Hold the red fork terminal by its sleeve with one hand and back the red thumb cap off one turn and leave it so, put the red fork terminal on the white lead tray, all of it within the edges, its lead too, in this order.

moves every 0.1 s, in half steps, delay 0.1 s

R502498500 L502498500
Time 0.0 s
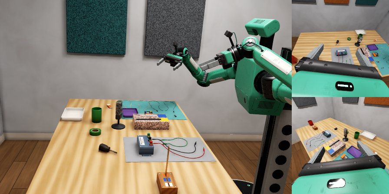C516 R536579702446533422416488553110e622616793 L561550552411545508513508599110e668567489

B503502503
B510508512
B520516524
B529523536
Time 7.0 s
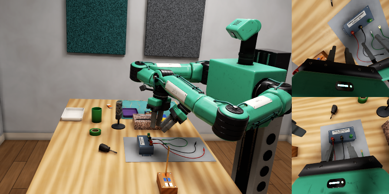C516 R526631565431572493488499599044e496574630 L516617541492600497566507575030e572579468

R498508474494500534497e528460418 L494544558504514492497
R498514478496500526500e526468432 L498534548502510496500
R500526486498500518500e524480444 L504534538
R500528492500500510500e518486460 L504524526500502498500
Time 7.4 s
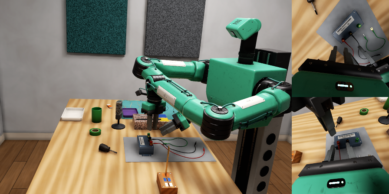C516 R525634559415553491489500599037e503565610 L514627554500600500575500567023e565585478

R500524498e512492476 L504512516
R502514502500500500500e506496490 L504506508
R502504502
hold
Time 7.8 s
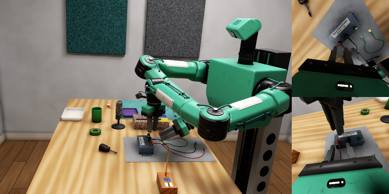C516 R525638558414550491489500599037e505563606 L514630557500600500575500566023e564586480

hold
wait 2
L502496502
R502496500
hold
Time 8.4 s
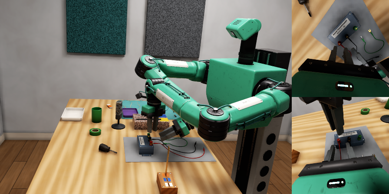C516 R525638558414550490489500599037e505563606 L514629557500600500575500566023e564586479

hold
hold
R500504500500500500493e502496498 L502504500500498500500
R496512498500500500482e506492492 L504512498500496500497
R492520496e504498492 L504524496500494500500
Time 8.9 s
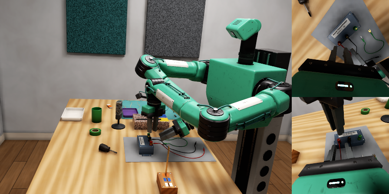C516 R524639558414550490489500599021e505563606 L514630557500600500574500567022e564586479

R490526494500498500495 L502534496500492502500
R490528494 L502540496500490500500
R492524494 L502540496500492500500
R498516498 L502530498500494500500
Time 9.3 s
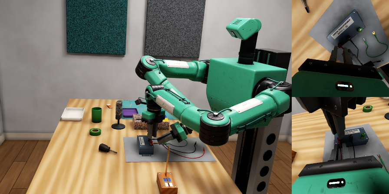C516 R522644556414550490488500599014e506564604 L514638556500600500570500571020e565590479

R500508500 L502522500
R500502500 L502514500
L502508502
hold
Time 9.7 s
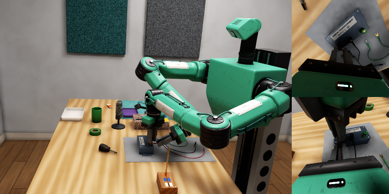C516 R521646556414550490488500599014e506566604 L514642555500600500569500573020e566593479

R502498502
R502498502500500500486 L502498500500500500480
hold
hold
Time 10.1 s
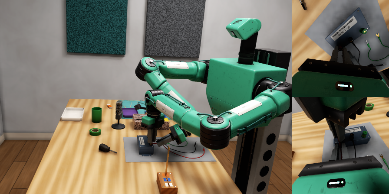C516 R521646556414550490488500599004e506566604 L514643555500600500569500573013e566593479

hold
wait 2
L504498504500478500500
L504498504500454500500
L504498504502426500500
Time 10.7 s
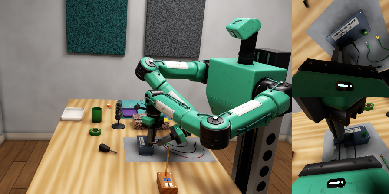C516 R521646556414550490488500599003e506566604 L514643555500600500561500579013e566593479

L504498502502404502500
L504498502500392500500
L504498502500388500500
L504498502500390500500e500512504
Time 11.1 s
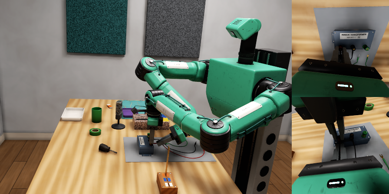C516 R521646556414550490488500599003e506566604 L514643555500600500498500600012e567597479

L504498502500390500500
L504498500500390500500
L504498500500390500500
L504498500500390500500
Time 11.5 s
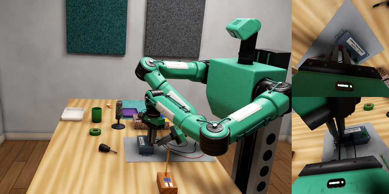C516 R521646556414550490488500599003e506566604 L514643556500600500427500569012e567600480

L504496500500392500500
L504498500500390500500e500496498
L506498500500390500500e500488494
L506498500500388500500
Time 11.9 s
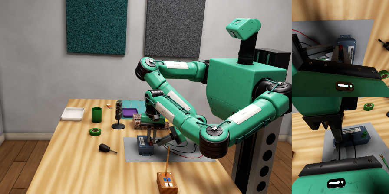C516 R521646556414550490488500599003e506566604 L514643556500600500400500498012e567603481

L506496498500394500500e502514504
L506498500500412500500e500492496
L508498500500436500500e498482494
L508498500500464498500e498488496
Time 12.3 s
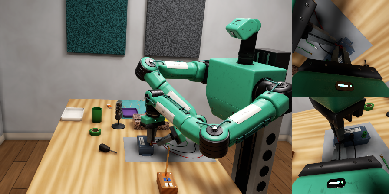C516 R521646556414550490488500599003e506566604 L514643556499600500424500435012e567602481

L508498500500486498500
hold
hold
L506498500500500498510
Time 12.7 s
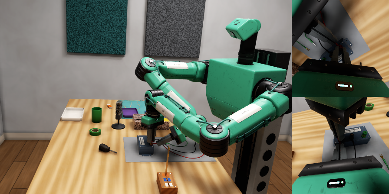C516 R521646556414550490488500599003e506566604 L514643556499600500431500428012e567601480

L506498500500504498507
L504498500500522498500
L502498500498546498500
L500498500498574500500
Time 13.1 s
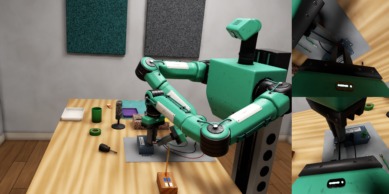C516 R522646556414550490488500599003e506566604 L514642555500600500424500435019e567601480

L500498502500594500500
L502498500500606500500
L502498500500608500500
L502498500500610500500
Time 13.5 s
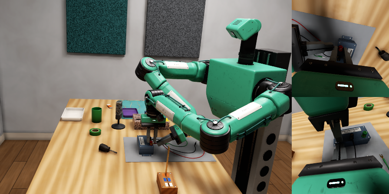C516 R521646556414550490488500599003e506566604 L514642555500600500400500508019e566597479

L502498502498610500500
L502498502498608500500
L502498502500608500500
L502498500500608498500e496480500
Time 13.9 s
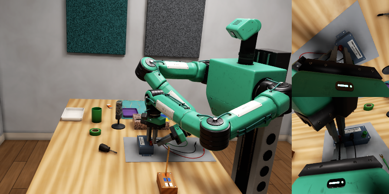C516 R521646556414550490488500599003e506566604 L514642556500600500428500569019e566594479

L502498500500608500500
L500498502500610500500
L502500500500610500500
L502498500500608500500
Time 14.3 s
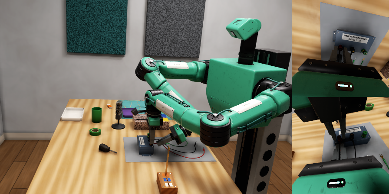C516 R521646556414550490488500599003e506566604 L514643555500600500498500600019e566591478

L502498500500604500500
L502498502500586500500
L502498502500564500500
L502498502500534500500
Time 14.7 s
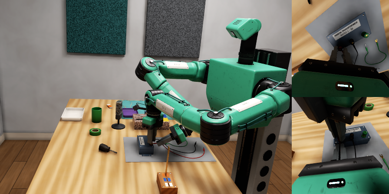C516 R521646556414550490488500599003e506566604 L514642555500600500561500579019e565589478

L502498500500512500500
hold
L502498500500500500481
hold
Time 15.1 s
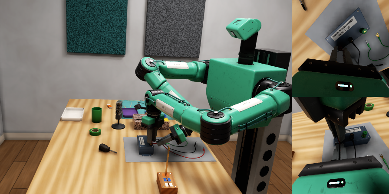C516 R521646556414550490488500599003e506566604 L514642555500600500569500572019e565588478

hold
hold
L502498502498496500500
L502498502500478500500
L502498502500454500500e500500500
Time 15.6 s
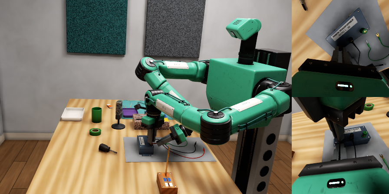C516 R521646556414550490488500599003e506566604 L514642555500600500568500573012e565588478

L502498502500426500500
L502498502500404500500
L502498502500394500500
L502498502500392502500
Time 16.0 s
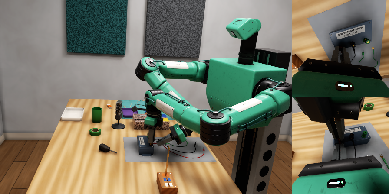C516 R521646556414550490488500599003e506566604 L514642555500600500526500597012e565589478

L502498502500390502500e500508502
L502498500500390502500
L502498500500392500500
L502498500500392500500
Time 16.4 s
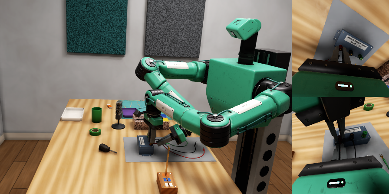C516 R521646556414550490488500599003e506566604 L514642556500600500450500587012e566592478

L502498500500392500500
L502498500500390500500
L502498500500390500500e502514502
L502498500500390502500
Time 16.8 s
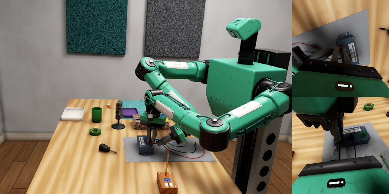C516 R521646556414550490488500599003e506566604 L514642556500600500404500527012e566596479

L504498500500392502500
L504498498500394500500
L504498500500414500500
L504498500500438500500
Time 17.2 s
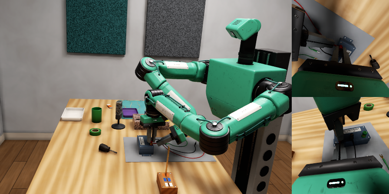C516 R521646556414550490488500599003e506566604 L514642556500600500417500444012e567600480

L504498500500466500500e502502498
L504498500500488500500
hold
hold
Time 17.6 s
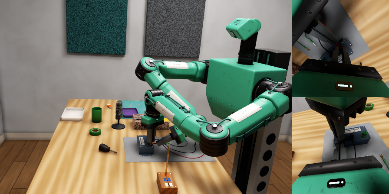C516 R521646556414550490488500599003e506566604 L514642556500600500431500428012e567600480

L502498500500500500500
hold
hold
hold
L502498500500500500500
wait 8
L502498500500500500510
L502498500500500500507
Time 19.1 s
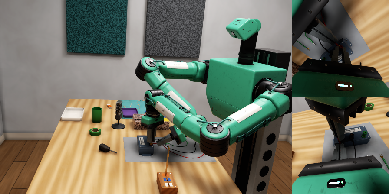C516 R521646556414550490488500599003e506566604 L514642556500600500432500427012e567601480

hold
hold
L502496502
R506498502 L502494500
R510498502 L502488500498510500500
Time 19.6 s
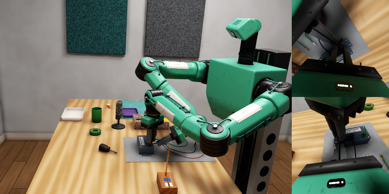C516 R521646556414550490488500599003e506566604 L514642555500600500432500427019e567600480

R514498502 L500482498498526500500
R516498502 L498476496500546500503
R518500502 L496474490500566498500
R516498502 L494478484500580498500
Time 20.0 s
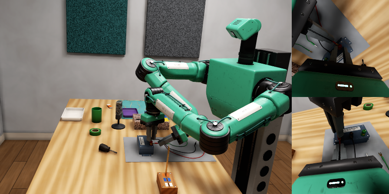C516 R524646556414550490488500599003e506567603 L513639555500600500420500441022e566598480

R512494502 L494482476500586500500
R506484502 L494486470500586500505
R504466502e502468504 L494492464500586500500
R502442502e502442510 L496492458498586500503
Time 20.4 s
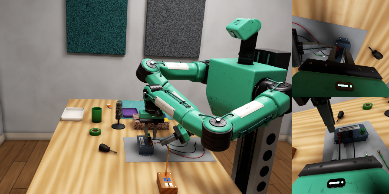C516 R526645556414550490488500599003e507567602 L512635550500600500400500496027e567593477

R502416500500500498500e506408516 L498488450498586500500
R500400500500500494500e512388528 L504484444500586500505
R500392502500500492500e518376540 L514482438500586500500
R502394502502500490500e522382550 L526480436500586500506
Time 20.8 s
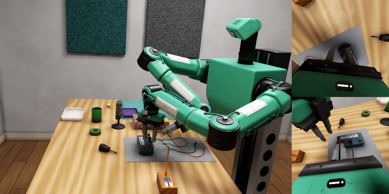C516 R526629556415552489488500599003e509549605 L511633540500600500417500555035e572589470

R502398502502500490500e518404558 L538476438500586500500
R502408502502502490500e508434560 L550474444500578500507
R500420502500502490500e502456556 L560472452498562500500
R500430500500500492500e502464548 L566472458498542502506
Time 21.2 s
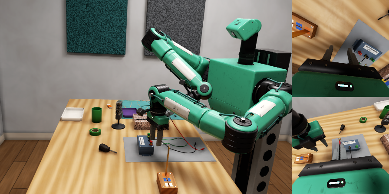C516 R526608557419558490488500599003e512529616 L519629527500600500462499593048e582586460

R500438502e510462538 L568474460498520510500
R502444502e518458530 L560476464496504518504
R502444500500500500500e518462528 L548478468494500526500
R502444502e512472526 L534482478494500530500
